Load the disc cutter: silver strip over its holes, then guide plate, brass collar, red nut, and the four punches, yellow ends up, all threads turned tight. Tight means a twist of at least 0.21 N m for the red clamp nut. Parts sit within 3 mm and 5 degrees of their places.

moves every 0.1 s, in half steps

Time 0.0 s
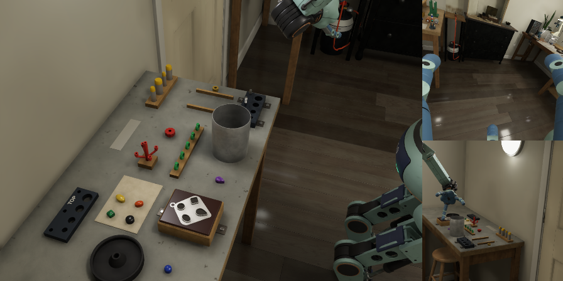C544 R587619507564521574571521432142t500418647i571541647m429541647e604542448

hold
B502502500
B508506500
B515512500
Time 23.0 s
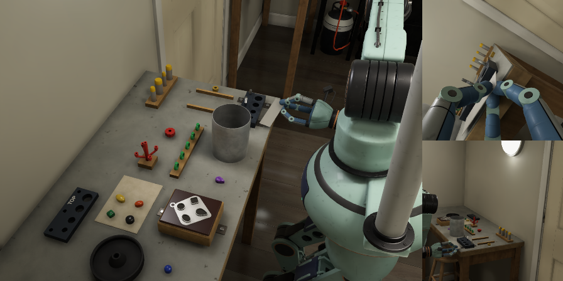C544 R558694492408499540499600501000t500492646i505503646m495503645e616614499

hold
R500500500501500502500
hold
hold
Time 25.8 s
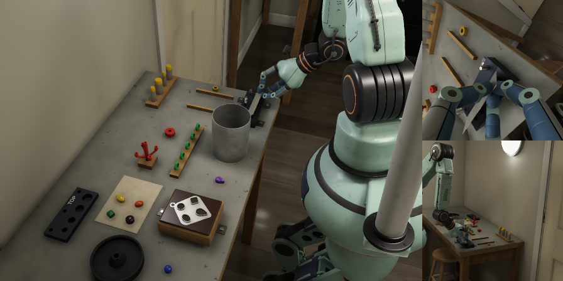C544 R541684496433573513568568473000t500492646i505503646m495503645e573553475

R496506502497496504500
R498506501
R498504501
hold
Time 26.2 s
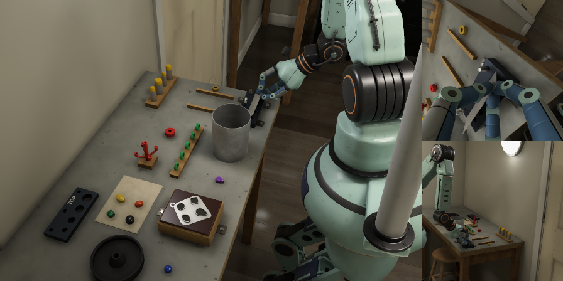C544 R541686496432572512568568473000t500492646i505503646m495503645e574555477

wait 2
Rt500509495i488493492m511493492
Rt500500499i499500500m501500500
Rt500498500i502501500m498501500
Rt500496500i503502500m497502500
Ri503501499m497501499
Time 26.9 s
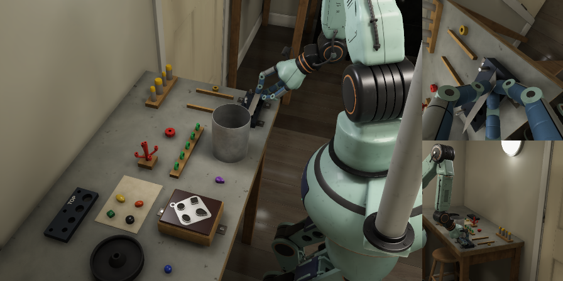C544 R541686496432572512568568473004t500488646i508505646m493505646e574555477

hold
Rt500501500
Rt500501500
hold
R503500501
R506500499
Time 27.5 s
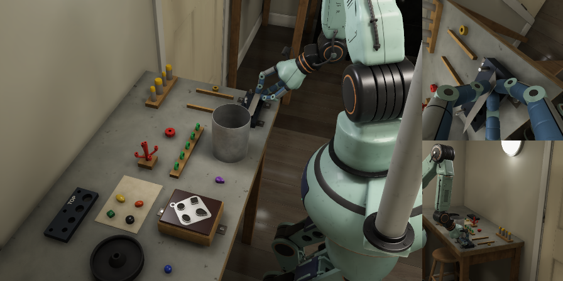C544 R541686496432572512568568473007t500488646i510505646m491506645e574555477

R510500497
R510500497
R510500497
R510502497
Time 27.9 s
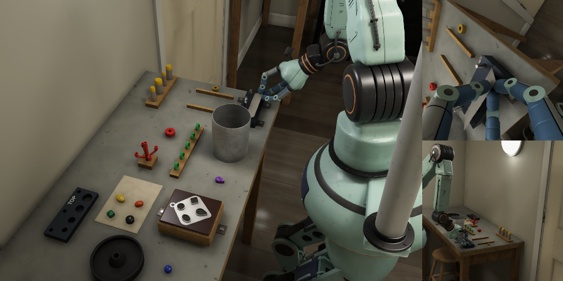C544 R543686496432572512568568473007t500488646i510505646m491506645e575555477

R510504497
R508506498
R508508498
R508508498
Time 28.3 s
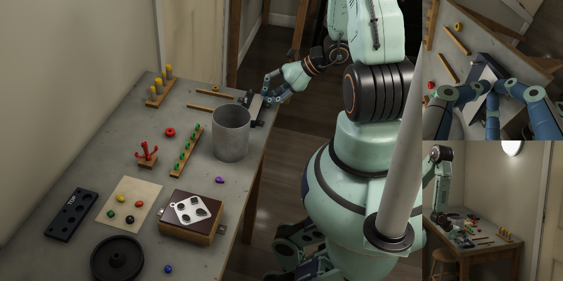C544 R545687495432572512568568473007t500488646i510505646m491506645e577556479

R508506498i501501500m499501500
R510504497
R511502496
R510500497
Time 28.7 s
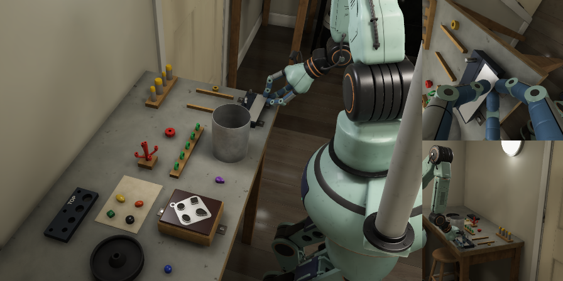C544 R547688494432572512568568473008t500488646i511506646m490506645e579557480

R504500498
hold
hold
Rt500499500i501500500m499500501
R501500497503500505500i501501500
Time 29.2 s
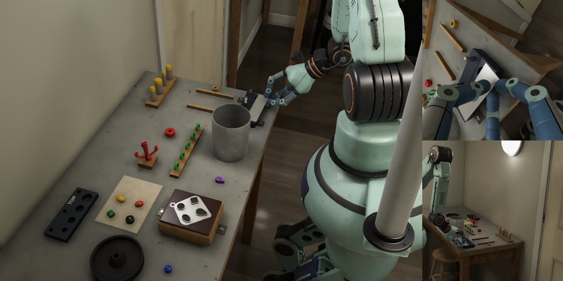C544 R547688494432572512568568473009t500488646i511506646m490506645e579557480

R503500494507502512500t500498501m498501501
R505502488511502519500
R504504482514502525500
R501504477514504526500
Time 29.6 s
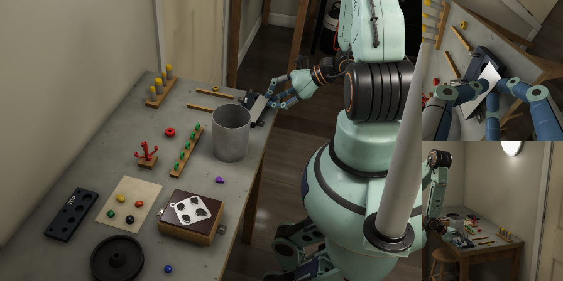C544 R548688492423562517558578478012t500486647i512507646m488507646e586563485

R498504476514504526500
R495504475515504528500
R495504478515504528500
R494504481513504523500
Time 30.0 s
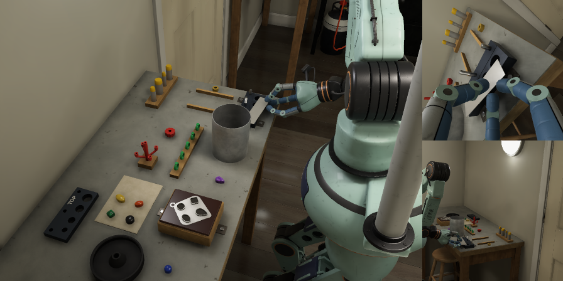C544 R547688487413542526540591486012t500486647i512508646m488507646e595578494

R491502484509502516500
R491500489507500508500
R495500496502500504500
R499500498501500502500
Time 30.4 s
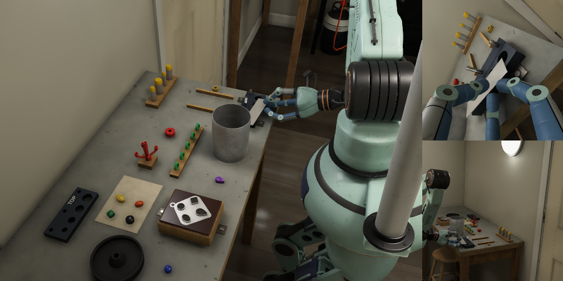C544 R546688484411535529533594490012t500486647i512508646m488507646e597585497

hold
hold
R499500503
R500500504
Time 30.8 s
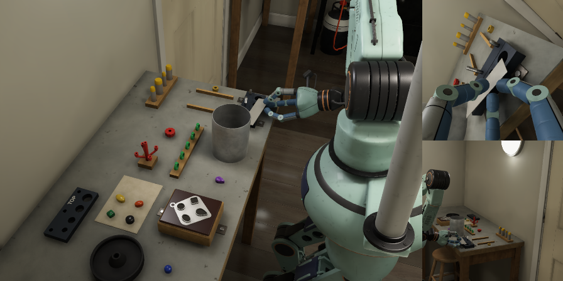C544 R546688485411534529533594490012t500486647i512508646m488507646e597586497

R499500507
R501500511
R501500511
R501500511
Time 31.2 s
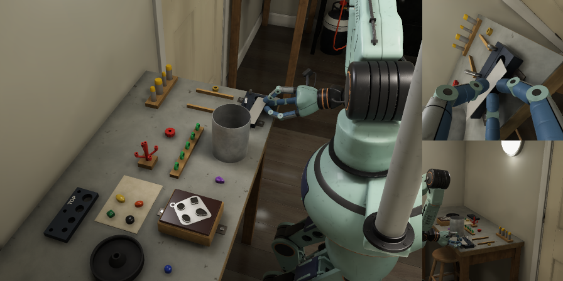C544 R546688486411534529533594490012t500486647i512508646m488507646e596585497

R500500512
R500500512
R501500511
R500500509
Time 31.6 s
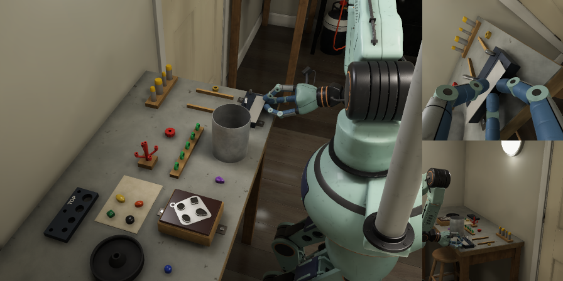C544 R546688489411534529533594490012t500486647i512508646m488507646e596584496

R499500507
R500500504
hold
hold
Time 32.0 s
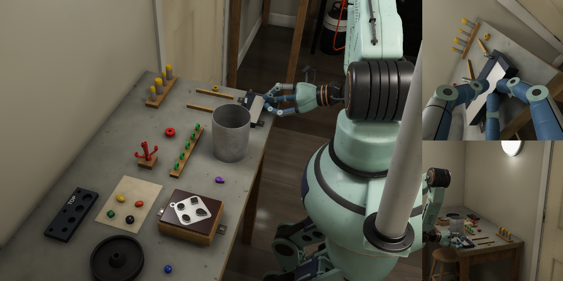C544 R546688490411534529533594490012t500486647i512507646m488507646e595584496

R500500500
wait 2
R504498498
R505498497
R504498491501500502500
R499498482500500504500
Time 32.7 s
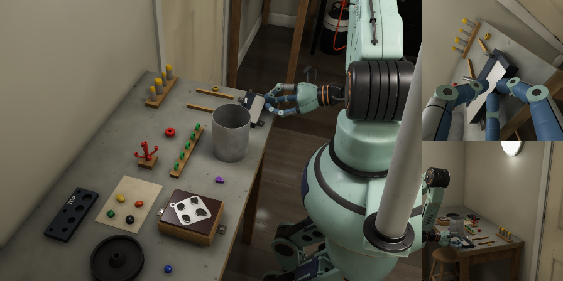C544 R547688489410534529532594491012t500486647i512507646m488507646e597584496

R494500473500500504500
R491502466502500504500
R489502467502500504500
R490500474500500504500
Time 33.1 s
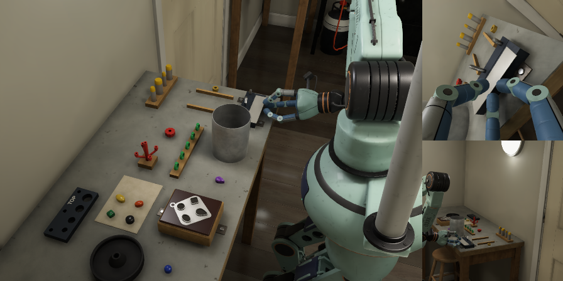C544 R545688482409531529529595491012t500486647i512507646m488507646e598589498

R490500482
R492500493
hold
R497500504
